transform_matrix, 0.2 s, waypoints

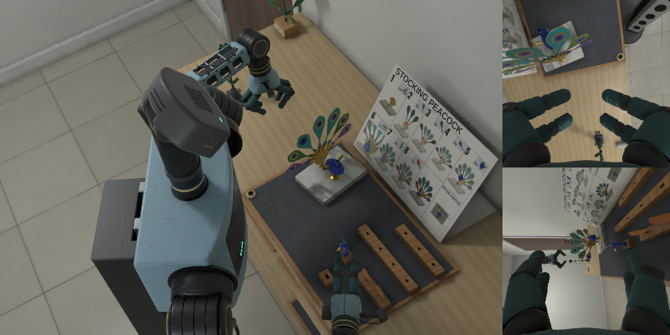R 326 61 216, 11 97 -20, 4 -21 -98, 112, tips 19 -66 131, 19 66 131, -19 66 131, -19 -66 131. L 149 572 254, 10 -14 -98, -95 -30 -6, 35, tips 19 26 110, 19 -26 110, -19 -26 110, -19 26 110. Base. Camera 310 -729 1669, -12 61 -78, 99 2 -14
right matrix: 0.993 0.041 0.109 0.326 -0.098 -0.208 0.973 0.061 0.063 -0.977 -0.203 0.216; gripper: 0.112; thumb: 0.019 -0.066 0.131; index: 0.019 0.066 0.131; middle: -0.019 0.066 0.131; ring: -0.019 -0.066 0.131
left matrix: 0.291 -0.951 0.104 0.149 -0.942 -0.304 -0.143 0.572 0.168 -0.057 -0.984 0.254; gripper: 0.035; thumb: 0.019 0.026 0.110; index: 0.019 -0.026 0.110; middle: -0.019 -0.026 0.110; ring: -0.019 0.026 0.110
base: 0.000 0.000 0.000

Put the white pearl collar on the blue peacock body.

right matrix: 0.993 0.040 0.109 0.326 -0.099 -0.209 0.973 0.061 0.062 -0.977 -0.204 0.216
left matrix: 0.248 -0.968 0.041 0.112 -0.967 -0.250 -0.056 0.545 0.065 -0.025 -0.998 0.200
